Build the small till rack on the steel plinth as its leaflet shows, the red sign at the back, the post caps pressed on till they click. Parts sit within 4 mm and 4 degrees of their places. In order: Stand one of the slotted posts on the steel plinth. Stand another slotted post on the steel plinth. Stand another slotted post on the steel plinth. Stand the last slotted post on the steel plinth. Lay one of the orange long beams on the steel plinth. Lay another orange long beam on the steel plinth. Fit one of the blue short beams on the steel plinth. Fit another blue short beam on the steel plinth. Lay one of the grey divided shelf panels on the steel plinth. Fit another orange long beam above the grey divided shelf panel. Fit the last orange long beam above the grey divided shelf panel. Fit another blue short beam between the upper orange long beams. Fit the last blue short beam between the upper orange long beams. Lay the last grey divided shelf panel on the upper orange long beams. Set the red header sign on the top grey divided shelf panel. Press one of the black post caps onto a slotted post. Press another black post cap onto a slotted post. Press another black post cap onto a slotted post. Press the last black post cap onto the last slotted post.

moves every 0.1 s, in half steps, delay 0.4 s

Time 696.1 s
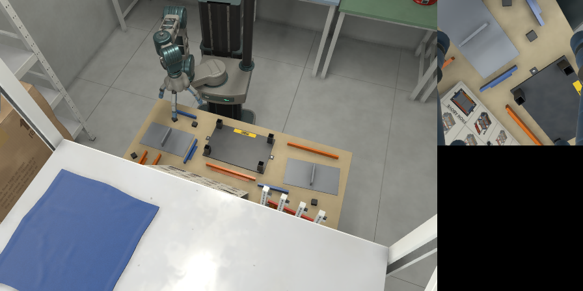C558 R442793496500600500598500478160t500407658i593500658m500593658r407500658e440737565

hold
R500494500
R500480500e500482500
R500464500e500464500
R500452500e499454502
R500452500e500456500
R500462500e503460499
R500478500e503476499
R500494500
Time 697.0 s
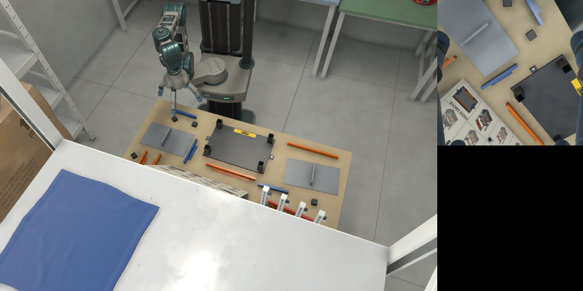C558 R442788495500600500598500478160t500407658i593500658m500593658r407500658e440733565

hold
hold
hold
hold
Ri503500499r497500499
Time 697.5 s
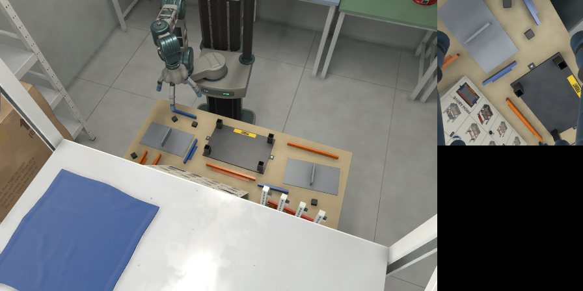C558 R442781496500600500598500478160t500407658i593500658m500593658r407500658e441725565

Ri511500495r489500495
Ri518500490r482500490
Ri521500487r479500487
hold
Ri513500491r487500491
Ri508500494r492500494
Ri507500494r493500494
Rt500501500i505500496m500499500r495500496
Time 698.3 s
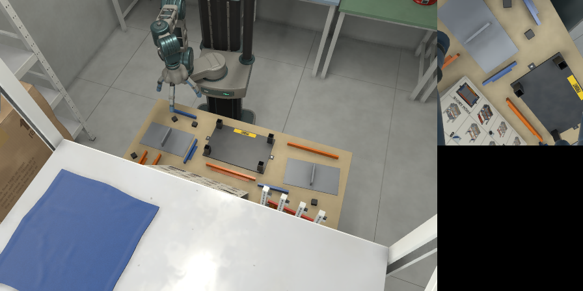C558 R442781496500600500598500478160t500407658i608500650m500593658r392500650e440725565

R500498500t500512500m500488500
R500496500e482498498
Rt500511500m500489500e481498497
Rt500510499m500490499
R503502499t500511500m500489500
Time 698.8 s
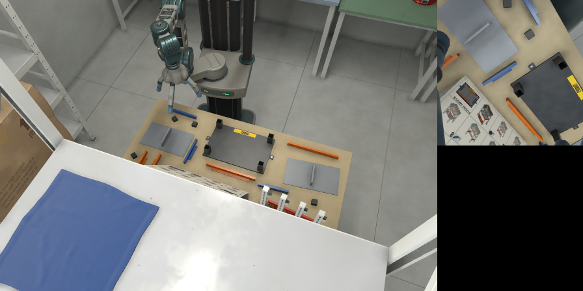C558 R442781496500600500598500478160t500407658i622500639m500593658r378500639e440725565

Rt500511500m500489500
Rt500512500m500489500
Rt500511500m500489500
Rt500511500m500489500
Rt500512500m500489500 B500500501
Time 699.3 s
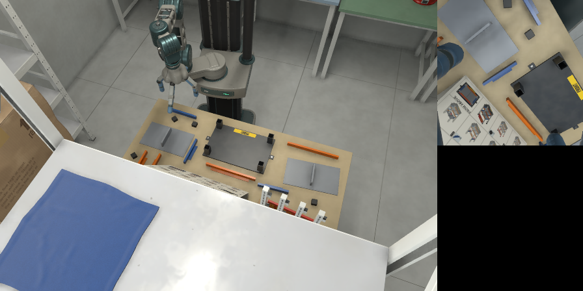C558 R443781495500600500598500478132t500425658i624500638m500576658r376500638e438725564

Rt500512500m500489500 B500500505
Rt500512500m500488500 B500500513
Rt500512500m500488500 B500500522
Rt500512500m500488500 B500500530
Rt500513500m500487500 B499500537
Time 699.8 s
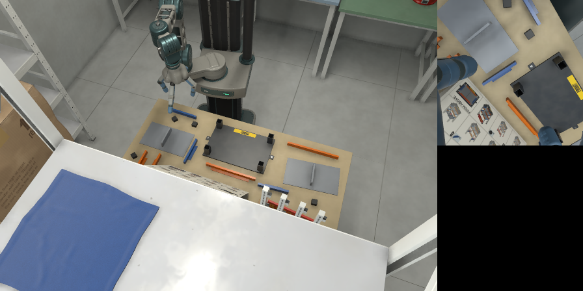C558 R443781496500600500598500478099t500442658i624500638m500560658r376500638e438725564

Rt500513500m500487500 B499500544
R503500499t500512500m500487500 B499500550
Rt500506500m500487500 B500500556
Rt500504500m500494500 B500500561
Rm500497499 B499500566
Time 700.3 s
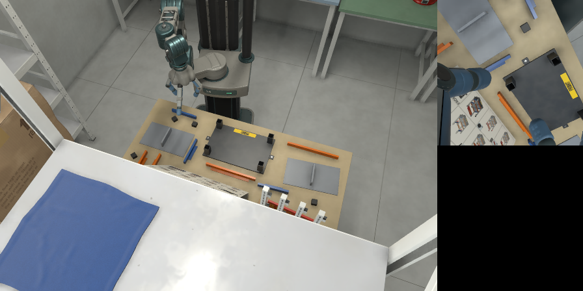C558 R451781493500600500599500487063t500461658i624500638m500544658r376500638e441725561

Rt500506498i499500501m500493497r501500501 B499500570
Rt500501500m500497500 B499500574
Rm500498500 B499500577
B499500580
Rt500499500i500500499r500500499 B499500581
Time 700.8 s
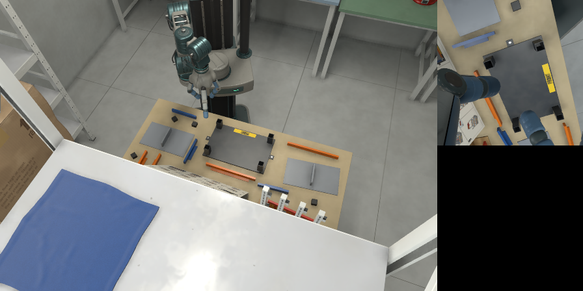C558 R474781489500600500600500510038t500472658i624500638m500529658r376500638e448725552

B499500581
Ri501500499r499500499 B499500580
B499500579
B499500577
B499500575
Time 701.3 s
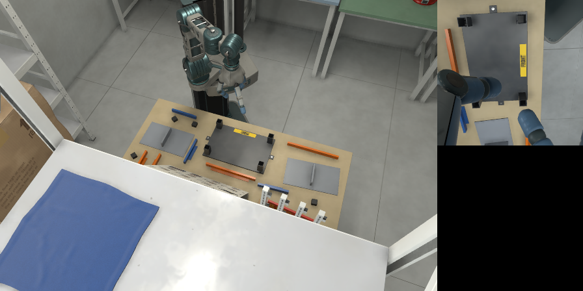C558 R504781492500600500592500539034t500474658i623500639m500526657r377500639e461725545

B499500571
B500500567
B500500562
B499500556
B499500549
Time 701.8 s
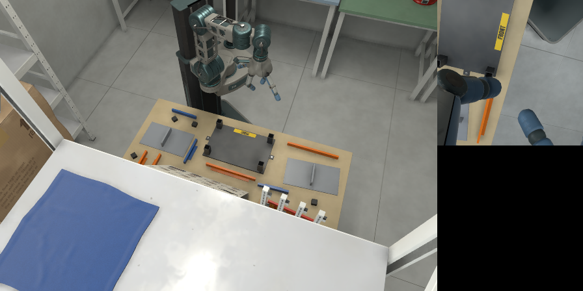C558 R533781504500600500576500565034t500474657i625500638m500526657r375500638e475725542

B499500543
B500500536
B500500529
R498500499 B500500521
B500500513
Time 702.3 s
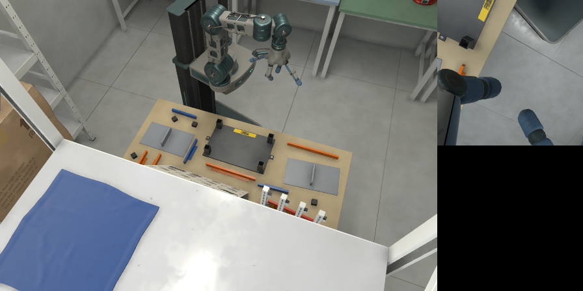C558 R551781519500600500559500581034t500474657i624500638m500526657r375500638e487725542

hold
B504500499
B512500494
B522500490
B531500486
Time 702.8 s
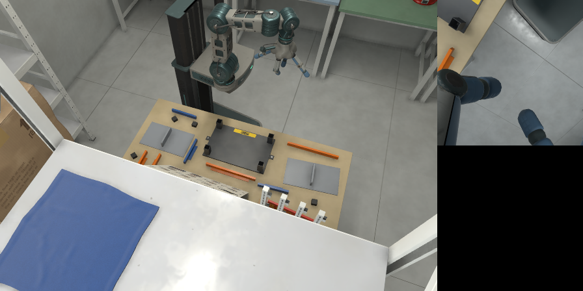C558 R558781526500600500550500586034t500474657i624500638m500526657r375500638e491725543

B540499482
R501500498 B547499478
B553499477
B559499476
B563498473
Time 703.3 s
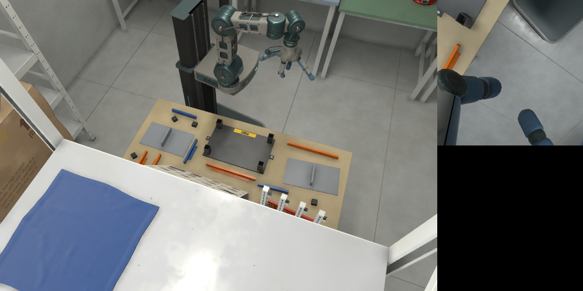C558 R564781520500600500552500585034t500474657i624500638m500526657r376500638e498725538

B565498472
B566498473
R498500499 B566498474
B565498473
B561498475
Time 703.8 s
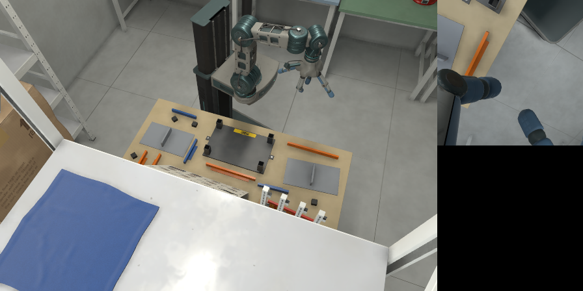C558 R583781496500600500560500580034t500474657i624500638m500526657r376500638e519725520

B556499477
B551499480
B544499482
R502500501 B536499485
B527499490
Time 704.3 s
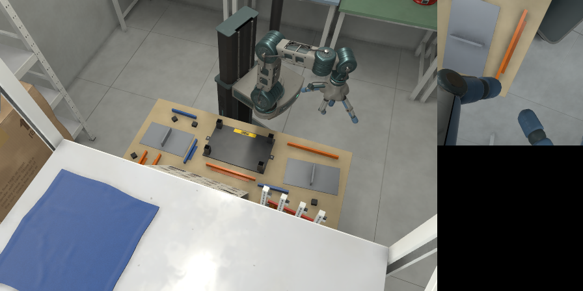C558 R602781465500600500569500573034t500474657i624500638m500526657r376500638e541725496

B518500493
B509500498
hold
B500500499
B501500498
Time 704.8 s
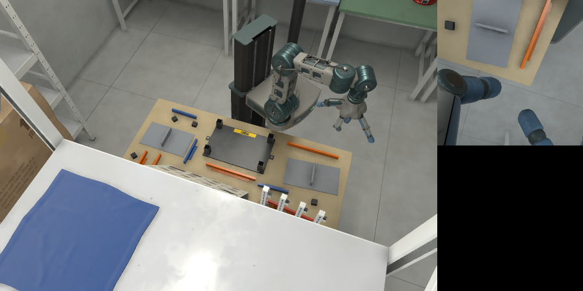C558 R613781445500600500573500568034t500474657i624500638m500526657r376500638e554725480

B503500497
R500500500 B504500497
B504500497
B505500497
B506500497
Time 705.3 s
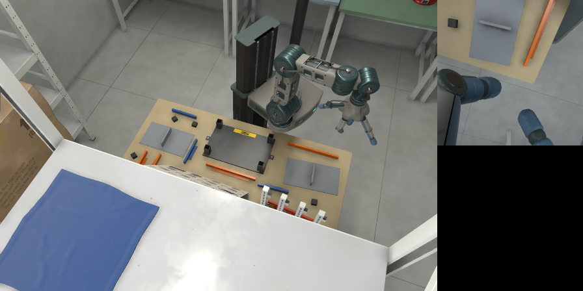C558 R614781443500600500573500568034t500474657i624500638m500526657r376500638e556725478

B507500497
B508500497
B508500497
B508500496
B509500496
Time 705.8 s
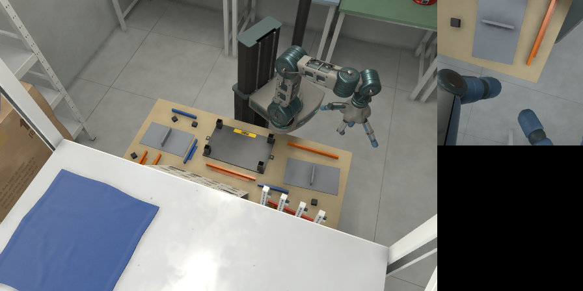C558 R615781440500600500574500567034t500474657i624500638m500526657r376500638e557725476

B510500496
B510500496
B510500496
B510500496
B511500495
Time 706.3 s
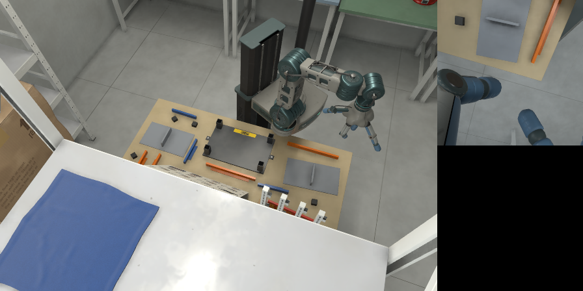C558 R617781436500600500575500566034t500474657i624500638m500526657r376500638e559725473

B511500495
B510500496
B510500496
B510500496
B510500496
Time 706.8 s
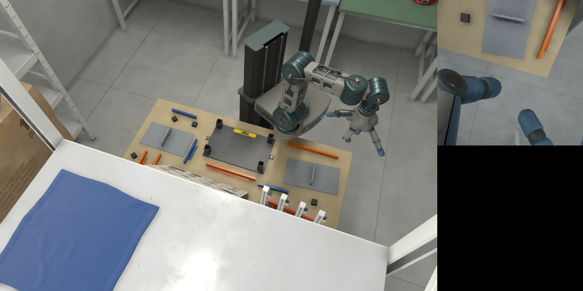C558 R620781431500600500576500565034t500474657i624500638m500526657r376500638e562725469

B509500496
B509500496
B508500496
B508500496
B507500497
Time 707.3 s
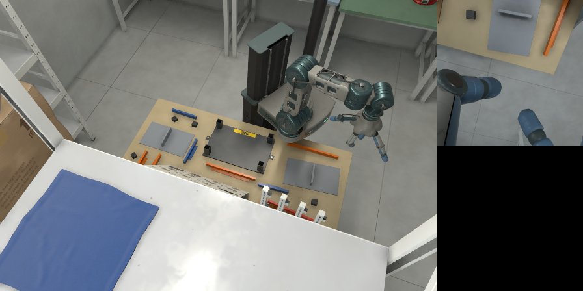C558 R622781426500600500577500564034t500474657i624500638m500526657r376500638e565725464

B506500498
B506500498
B505500498
B504500498
B503500498
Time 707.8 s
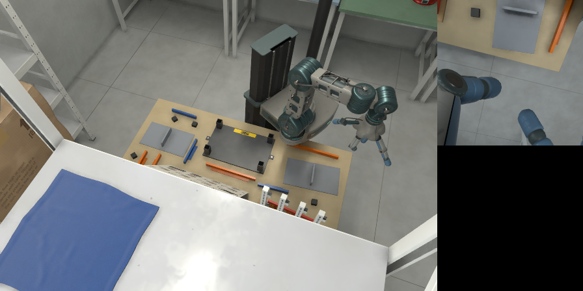C558 R624781421500600500578500562034t500474657i624500638m500526657r376500638e567725461

hold
B501500500
hold
hold
hold
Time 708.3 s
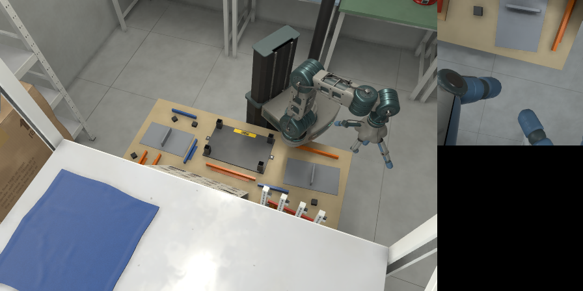C558 R624781419500600500579500562034t500474657i624500638m500526657r376500638e569725459

hold
hold
hold
hold
hold
hold
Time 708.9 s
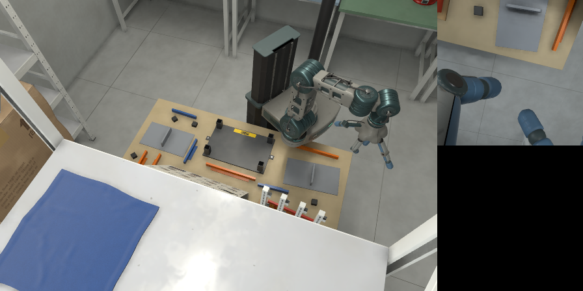C558 R625781419500600500579500562034t500474657i624500638m500526657r376500638e569725459

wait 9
R497500498500502500500
R475498484500516500500
R449496469500530500500e471500512
R420496457500536500500e458500520
R402494450500536500500e459500526
R394494447500534500500e467502524
R390492449500534500500
R387492447498534499500
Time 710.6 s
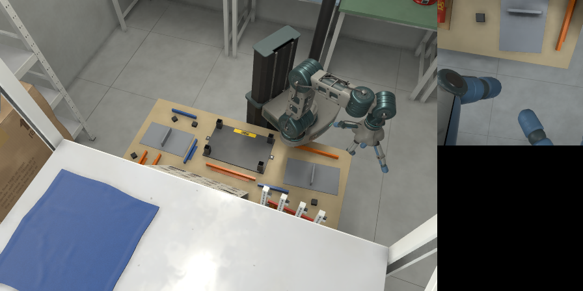C558 R619781415500600500585500552034t500474657i624500638m500526657r376500638e566724460

R387494447498534499500
R389490446500538500500
R392486446500542500500
R396480444500544500500
R399476443500546500500
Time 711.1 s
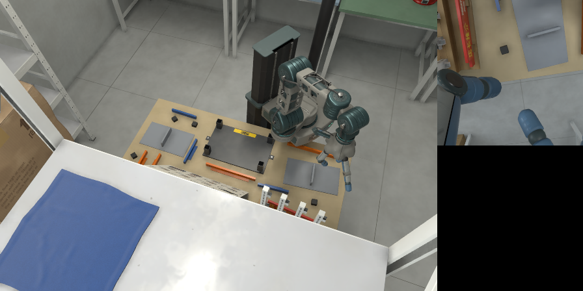C558 R591781401500600500597500523034t500473657i624500638m500526657r376500638e558725465

R392478446499544502500
R385482453499538502500e470514451
R382484461497530501500e461516453
R388488467499526502500
R411494475499520502500
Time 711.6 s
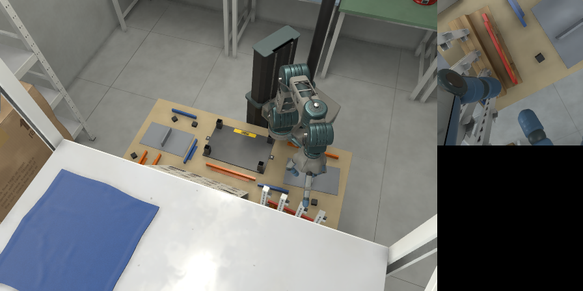C558 R563777387501600501599499484034t500473657i624500638m500526657r376500638e556726457

R440498482499514502500
R469498492499508502500
hold
hold
R502498501499500502500
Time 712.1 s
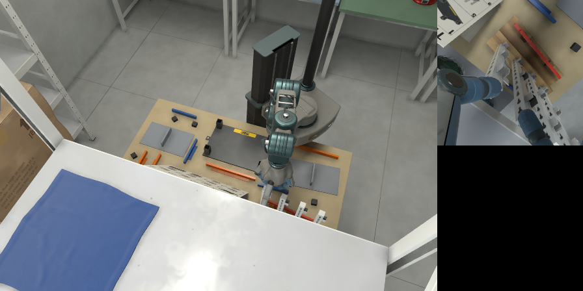C558 R534773377501600501591499458034t500473657i624500638m500526657r376500638e548730444

hold
R500500500
R500504500
R500522500
R502538501
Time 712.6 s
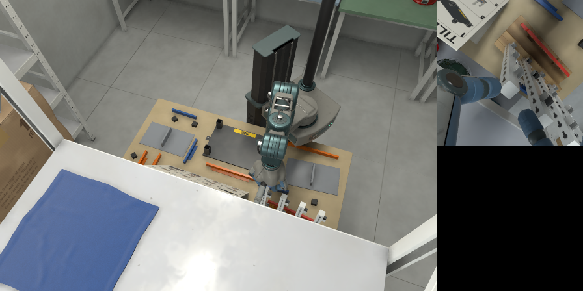C558 R530773376500600500589500454034t500473657i624500638m500526657r376500638e547731442

R502542501
R500538500
R500530500
R502520501
R502510501
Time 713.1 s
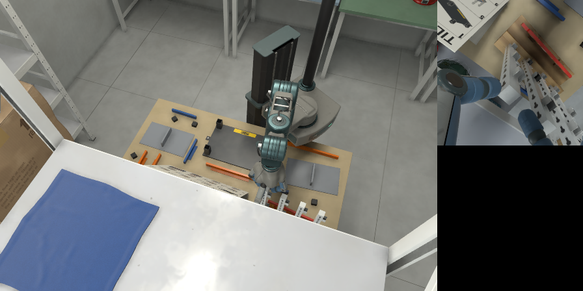C558 R530777376500600500589500454034t500473657i624500638m500526657r376500638e547730444

R500502500
hold
hold
Rt500505500m500496500
hold
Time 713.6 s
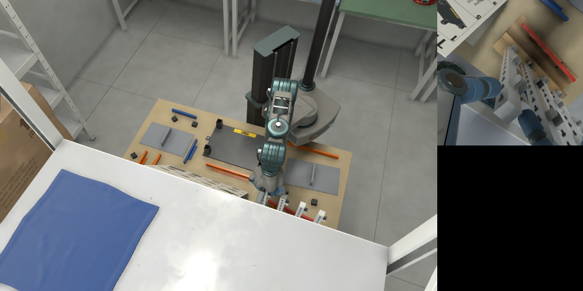C558 R530784376500600500589500454034t500473657i624500638m500526657r376500638e547730446

Rt500505500m500496500
Rt500505500m500496500
Rt500505500m500496500
Rt500505500m500496500
Rt500505500m500495500
Rt500501500m500498500
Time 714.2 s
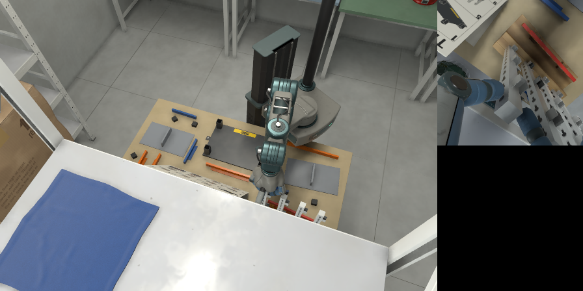C558 R530784376500600500589500454026t500478657i624500638m500523657r376500638e546730446

Rt500507496i497500503m500488494r503500503
Rt500515491i493500506m500477486r507500506
Rt500521487m500469479
Ri493500506m500470480r507500506
R500496500i493500505r507500505
